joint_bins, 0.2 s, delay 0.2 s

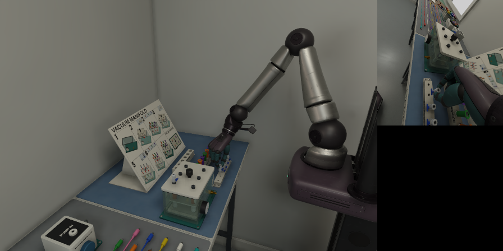R joints 40 33 36 122 41 27 -113, 430 54 76, 0 0 -100, 40 92 0, 1, tips 15 35 124, 16 58 125, 6 44 70, -10 40 62, -21 40 56. Torso joints 721. Base. Camera 112 912 643, 44 -81 -39, -88 -48 -1

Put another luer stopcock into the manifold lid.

110 114 129 120 124 134 158 0 128 128 128 128 128 128 128 128 127 128 128 127 128 128 127 128 128 128 128
